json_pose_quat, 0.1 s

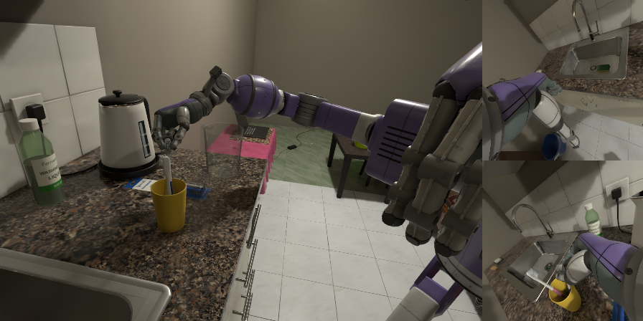R 528 -483 178, 41 75 -51, 87 -50 -2, 0, tips 15 36 124, 16 58 125, 6 44 73, -10 40 65. L 464 -12 293, 0 0 -100, -100 0 0, 96, tips 15 12 123, 21 -106 124, 4 -106 125, -13 -107 122. Camera 700 49 396, -51 -75 -42, -84 55 5
{"right": {"position": [0.528, -0.483, 0.178], "rotation": [0.257, -0.755, -0.432, -0.421], "gripper": 0.000, "thumb": [0.015, 0.036, 0.124], "index": [0.016, 0.058, 0.125], "middle": [0.006, 0.044, 0.073], "ring": [-0.010, 0.040, 0.065]}, "left": {"position": [0.464, -0.012, 0.293], "rotation": [0.000, 0.708, -0.707, 0.000], "gripper": 0.096, "thumb": [0.015, 0.012, 0.123], "index": [0.021, -0.106, 0.124], "middle": [0.004, -0.106, 0.125], "ring": [-0.013, -0.107, 0.122]}}

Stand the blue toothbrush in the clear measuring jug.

{"right": {"position": [0.528, -0.483, 0.182], "thumb": [0.016, 0.047, 0.120], "index": [0.018, 0.047, 0.121], "middle": [0.006, 0.044, 0.070], "ring": [-0.010, 0.040, 0.062]}}
